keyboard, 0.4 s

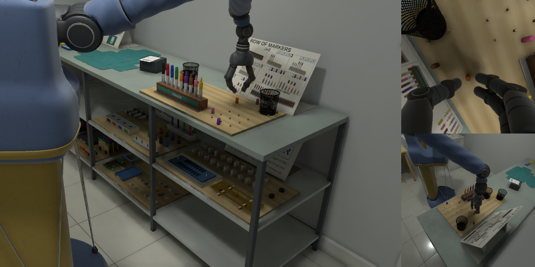R 204 572 1711, -1 100 -1, -98 -1 -22, 26, tips 0 -25 176, 15 23 178, -15 23 178. Base. Camera 1462, 2 43 90, 100 -4 0

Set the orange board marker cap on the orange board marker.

> d1 f4 x1
